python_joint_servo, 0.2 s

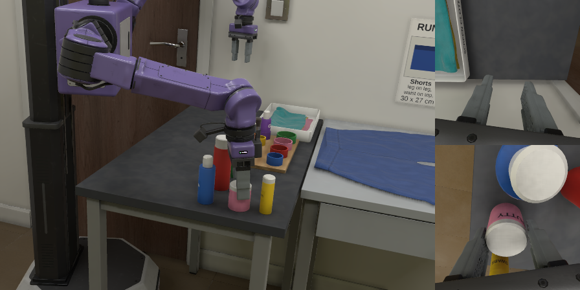R joints 122 84 47 89 -61 -86 25, 477 -537 49, 10 1 -99, -7 100 1, 52. L joints 154 17 13 97 -3 -73 99, 517 244 212, 0 0 -100, -88 47 0, 40. Torso joints 696. Base. Camera 368 -1539 517, 5 94 -34, 100 -2 7
right.servo_j([2.125, 1.460, 0.816, 1.555, -1.067, -1.501, 0.435])
right.gripper.move(0.052)
left.servo_j([2.694, 0.289, 0.235, 1.690, -0.049, -1.281, 1.731])
left.gripper.move(0.040)
torso.move(0.696)
base.move(0.000, 0.000, 0.000)

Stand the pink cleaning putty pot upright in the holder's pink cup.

right.servo_j([2.124, 1.459, 0.816, 1.553, -1.065, -1.500, 0.433])
right.gripper.move(0.046)
